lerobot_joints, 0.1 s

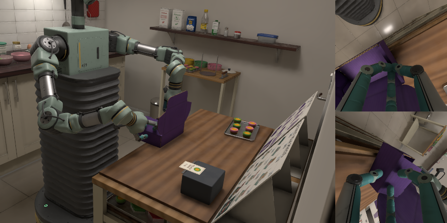R joints 42 28 -30 86 121 -99 -28, 534 -89 906, 2 82 -57, 0 57 82, 40, tips 0 -30 147, 24 11 145, -24 12 145. L joints 82 27 -87 89 116 -107 6, 536 117 900, 2 0 -100, 0 100 0, 0, tips 0 7 143, 5 -2 140, -5 -2 141. Torso joints 367. Base. Camera 1184 -1054 1454, -47 81 -37, 85 53 8
{"right_j1.pos": 42.0, "right_j2.pos": 28.2, "right_j3.pos": -29.6, "right_j4.pos": 85.6, "right_j5.pos": 120.8, "right_j6.pos": -98.8, "right_j7.pos": -27.8, "right_grip.pos": 28, "right_thumb_x.pos": 0.0, "right_thumb_y.pos": -30.3, "right_thumb_z.pos": 146.7, "right_index_x.pos": 24.2, "right_index_y.pos": 10.8, "right_index_z.pos": 144.8, "right_middle_x.pos": -24.0, "right_middle_y.pos": 11.8, "right_middle_z.pos": 145.2, "left_j1.pos": 82.1, "left_j2.pos": 26.6, "left_j3.pos": -87.4, "left_j4.pos": 89.3, "left_j5.pos": 116.0, "left_j6.pos": -106.9, "left_j7.pos": 6.5, "left_grip.pos": 0, "left_thumb_x.pos": 0.0, "left_thumb_y.pos": 7.3, "left_thumb_z.pos": 142.9, "left_index_x.pos": 5.4, "left_index_y.pos": -1.5, "left_index_z.pos": 140.3, "left_middle_x.pos": -5.0, "left_middle_y.pos": -2.3, "left_middle_z.pos": 140.5, "t1.pos": 366.6, "forward.pos": 0.0, "left.pos": 0.0, "turn_left.pos": 0.0}

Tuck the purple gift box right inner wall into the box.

{"right_j1.pos": 47.7, "right_j2.pos": 27.2, "right_j3.pos": -37.4, "right_j4.pos": 88.1, "right_j5.pos": 114.8, "right_j6.pos": -101.5, "right_j7.pos": -17.7, "right_grip.pos": 33, "right_thumb_x.pos": 0.0, "right_thumb_y.pos": -30.5, "right_thumb_z.pos": 146.8, "right_index_x.pos": 28.8, "right_index_y.pos": 17.3, "right_index_z.pos": 147.5, "right_middle_x.pos": -26.5, "right_middle_y.pos": 15.9, "right_middle_z.pos": 146.9, "left_j1.pos": 79.6, "left_j2.pos": 26.4, "left_j3.pos": -87.4, "left_j4.pos": 88.2, "left_j5.pos": 114.4, "left_j6.pos": -105.6, "left_j7.pos": 4.9, "left_grip.pos": 15, "left_thumb_x.pos": 0.0, "left_thumb_y.pos": -14.2, "left_thumb_z.pos": 129.0, "left_index_x.pos": -18.6, "left_index_y.pos": 10.4, "left_index_z.pos": 121.4, "left_middle_x.pos": 19.0, "left_middle_y.pos": 10.7, "left_middle_z.pos": 121.6, "t1.pos": 365.8, "forward.pos": 0.0, "left.pos": 0.0, "turn_left.pos": 0.0}
